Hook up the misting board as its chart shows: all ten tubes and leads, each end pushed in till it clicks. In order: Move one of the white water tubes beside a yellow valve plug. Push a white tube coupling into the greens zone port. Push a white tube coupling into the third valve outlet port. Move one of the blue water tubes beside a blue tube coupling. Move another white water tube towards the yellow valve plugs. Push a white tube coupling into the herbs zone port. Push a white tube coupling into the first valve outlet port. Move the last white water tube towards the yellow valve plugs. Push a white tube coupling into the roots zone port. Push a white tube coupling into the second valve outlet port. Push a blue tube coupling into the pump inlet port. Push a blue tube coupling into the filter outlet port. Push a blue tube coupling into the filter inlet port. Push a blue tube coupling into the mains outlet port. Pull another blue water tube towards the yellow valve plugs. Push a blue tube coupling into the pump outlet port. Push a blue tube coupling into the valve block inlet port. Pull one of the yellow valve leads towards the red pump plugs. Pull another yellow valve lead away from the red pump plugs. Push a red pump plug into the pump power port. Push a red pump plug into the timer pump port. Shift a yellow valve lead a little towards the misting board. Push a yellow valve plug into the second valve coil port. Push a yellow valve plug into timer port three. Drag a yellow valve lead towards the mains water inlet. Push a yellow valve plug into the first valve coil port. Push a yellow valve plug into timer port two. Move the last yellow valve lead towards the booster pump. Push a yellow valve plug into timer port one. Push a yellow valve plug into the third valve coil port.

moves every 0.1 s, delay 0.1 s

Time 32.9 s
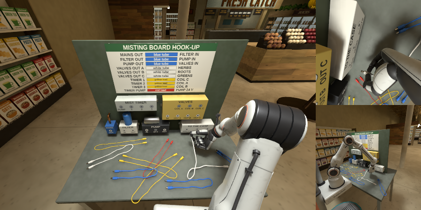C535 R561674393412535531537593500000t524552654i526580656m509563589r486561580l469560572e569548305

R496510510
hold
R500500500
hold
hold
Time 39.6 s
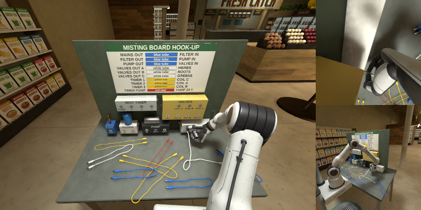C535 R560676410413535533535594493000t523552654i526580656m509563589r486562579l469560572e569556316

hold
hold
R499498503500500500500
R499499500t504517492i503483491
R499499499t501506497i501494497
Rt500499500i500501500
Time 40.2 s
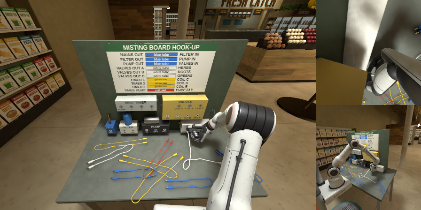C535 R560676410413535534534594493000t522552654i526580657m509563589r486562579l469560572e569556315

hold
Rt500498500i500502500
Rt500497500i500502500
Rt500494501i499506500m500499502r500499502l500499502
Rt502493500i499508499m500499508r500500505l500500504
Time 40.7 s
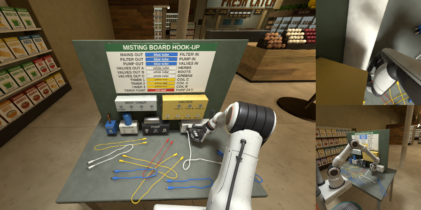C535 R559676410412535533535594492003t522549654i526584657m509563589r486561580l469560572e569556315

Rt502496500i499505500m500499508r500499506l501498505
Rt502499500m500500509r500499504l502497508
Rm499500508r500496506
Rm500500503r500497505l501499505
Rm500500503r500498505
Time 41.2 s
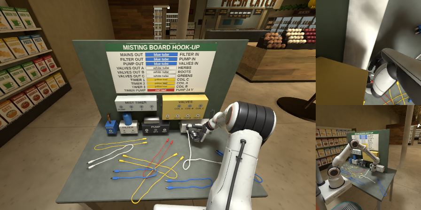C535 R559676410412535533535594492011t524544654i525590657m509562603r486558589l470556582e569556315

Rm500500503l500500502
Rr500500503
R500499498
R502499493
R503498487
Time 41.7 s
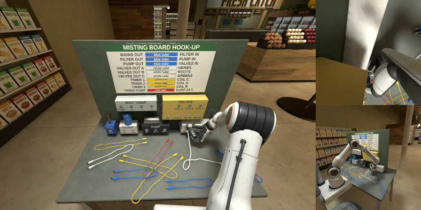C535 R559676410412535533535594492010t524544655i525590657m509562605r486557594l470556585e569555314

R504497480
R507496473499501500500
R512492459495505501500
R516489446490511501500
R518486441485515501500
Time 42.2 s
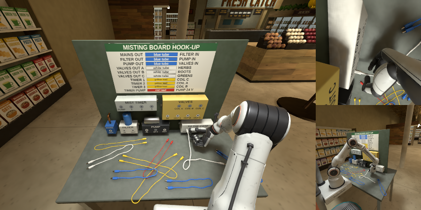C535 R564673394414536537533593486010t524544655i525590657m509562605r486557594l470556585e569547303

R517486442481516500500
R517486443479518499500
R517487446479518497500
R517489451479517495500
R517492457479517493500
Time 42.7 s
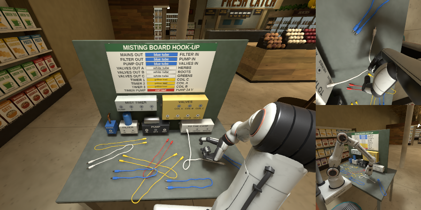C535 R576667364432553550523581446010t524544655i525590657m509562605r486557594l470556585e561536284

R517494464479517491500
R518496471478516489500
R517500480478514488500
R517504487479513486500
R516508496480512483500
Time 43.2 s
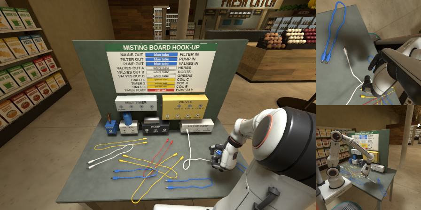C535 R587667348460582542514550415010t524544655i525590657m509562605r486557594l470556585e557535281

R516511503480511481500
R515515511482509479500
R514519516484508477500
R513521520486507475500
R513523522488507474500
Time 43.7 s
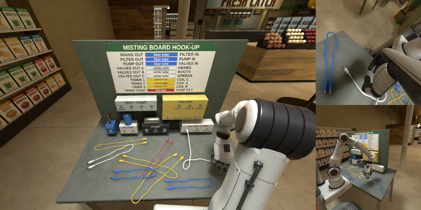C535 R597675350501599516508516402010t524544655i525590657m509562605r486557594l470556585e559543302

R511523521492505476500
R509522518495504479500
R507519512497503484500
R507515508498502490500
R504508503
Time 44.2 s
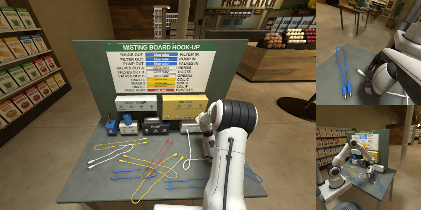C535 R605687358537593501502500400010t524544655i525590657m509562605r486557594l470556585e558558321

hold
R500499499
hold
hold
hold
R500500500
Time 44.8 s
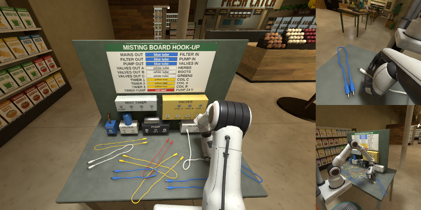C535 R606688359539592501502500400010t524544655i525590657m509562605r486557594l470556585e558558321

hold
hold
hold
R512506490500498500500
R521513483500496500500
R517515487
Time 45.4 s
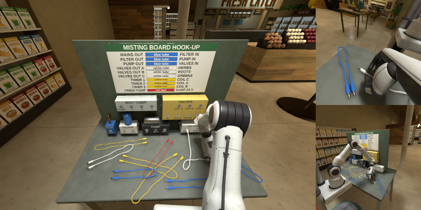C535 R609690357539592501504500400010t524544655i525590657m509562605r486557594l470556585e561558321

R506513495
R500510499
R499508499
hold
hold
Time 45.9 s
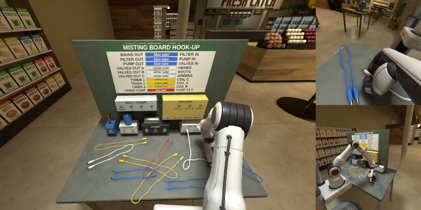C535 R612696355539592502505500400010t524544655i525590657m509562605r486557594l470556585e562561323

hold
hold
Rt500502500i500497500
Rt500505500i501495500
Rt500504500i501494500
Rt500503500i501494500
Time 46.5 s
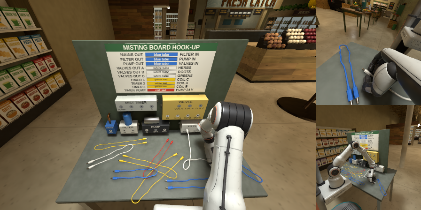C535 R612696355539592502505500400004t524548654i525586657m509562605r486557594l470556585e562561323

Rt500502500i500494500
Rt500502500i500494500
R500500499t500499500i500499499
Rt501501499i501498498m500500498r500500498l501500499
Rt501503498i501496497m500499495r500500496l501500496
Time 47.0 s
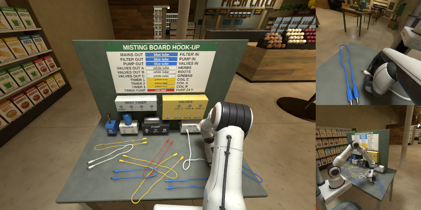C535 R612696355539592502505500400002t524548655i526581657m509562605r486557593l470556584e562561323

R500500499r500500496
Rt500504499i500496499m500500495r500500496l501501496
R500501499t500504499m500500495r500500496l501501496
Rm500500496r500500496
R500500499m500500496r499501496l500500497
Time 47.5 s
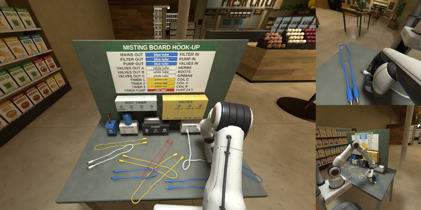C535 R612696355539592502505500400000t525550654i526579656m509561597r487557586l470557578e562561323

Rt500504499m500500496r499501496l500500497
Rm500500496r500501496l500501497
Rm500501496r500501497l500501497
hold
Rm500502498r499502498l500501498
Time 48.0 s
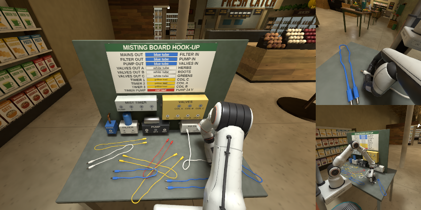C535 R612696355539592502505500400000t525550654i526579656m509562590r486558581l469558573e562561323

R500499499t501506498i501495498m500502500r499502499l500501500
Rt501513494i502488494m500500502r499502501l501500501
R500497499t503521490i504481489m500500502
R500492499t503522488i504479487m499500500r500501500
R499484500500499500500t504523488i505478487m500501499r500501498l500500499
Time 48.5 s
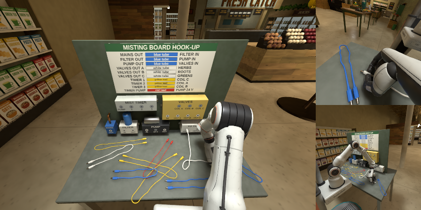C535 R612695355539592502505500400000t524551654i526579657m509563591r485560581l469559574e561560322

R494468504500493500500t503520490i503481489m500501498l500501498
R488455509500486500500t502516493i502485492m500501496r500501497l500501498
R483453513500479500500t502512494i501488493r500502498l500501498
R480459515499475500500t503514493i502486492m500500499l500500499
R479464517499473500500t503517492i503484491m500500501
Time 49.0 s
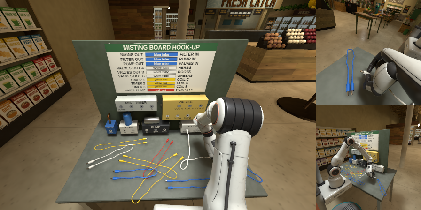C535 R605674361536592514534500406000t524551655i526579657m509565587r486562578l468560571e552546309

R479467518499473500500t504519490i504482489r500500501l501500501
R479468519499473500500t504521489i505480488
R480469520499473500500t504523487i505478486
R480470521499472500500
R480472521499473501500
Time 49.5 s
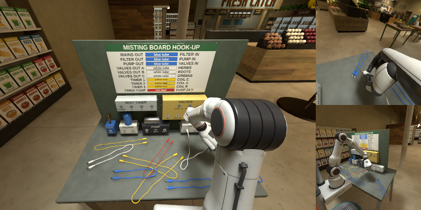C535 R593657373525593528577499436000t524551655i526579657m509565588r486562579l469560572e545537291

R480473523500473501500
R481475524500473501500
R482476526500473501500
R483478527500474501500
R486481527500476501500
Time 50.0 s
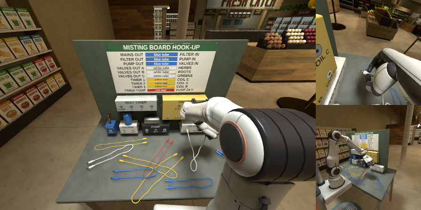C535 R581644387508594534598499481000t524551655i526579657m509565588r486562579l469560572e543533279

R489485525500480501500
R493490522500487501500
R496494519501493501500
R499497511501497501500t504522488i505479487
R500498503
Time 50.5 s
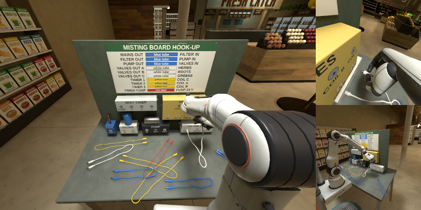C535 R577639398499594534600500504000t524551655i526579657m509565588r486562579l469560572e544533279

hold
R500500499501500500500t503518491i503483490m500500499r499500498l500500499
Rt503513493i503487493m500500498r499501498
Rt502511495i498489494m500500499
Rt503511494m500500501r500499500
